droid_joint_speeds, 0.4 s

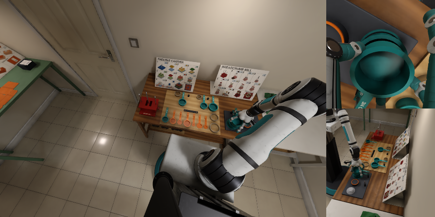R joints 32 54 96 0 30 -104, 524 -292 97, 0 0 -100, 33 95 0, 85, tips 0 -49 146, 93 -30 143, 31 42 147, -29 41 146, -94 -31 143. Torso joints 886. Base. Camera 4 205 964, 45 15 -88, 31 -95 0

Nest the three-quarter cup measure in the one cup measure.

[0.00, 0.08, -0.04, 0.00, -0.04, 0.00, 0.55, 0.000, 0.000, 0.000, 0.000, 0.000, 0.000, 0.000, 0.000, 0.000, 0.000, 0.000, 0.000, 0.000, 0.000, 0.000, 0.000, 0.000, 0.000, 0.000]
